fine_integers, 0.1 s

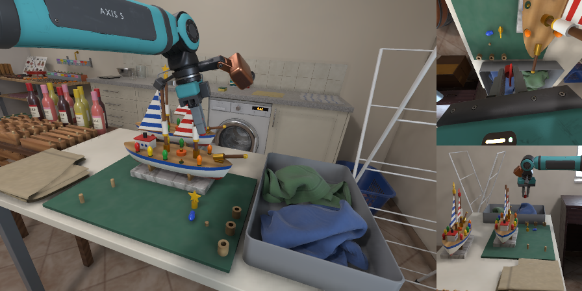R 751 -104 264, 8 -27 -96, 95 31 -1, 18. Base. Camera 276 -338 443, 86 33 -40, 38 -92 5
75108,-10424,26381,17097,23491,-2518,1777,0,0,0

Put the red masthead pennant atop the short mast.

78659,-7642,31235,17061,23456,-2588,3,2,4,0
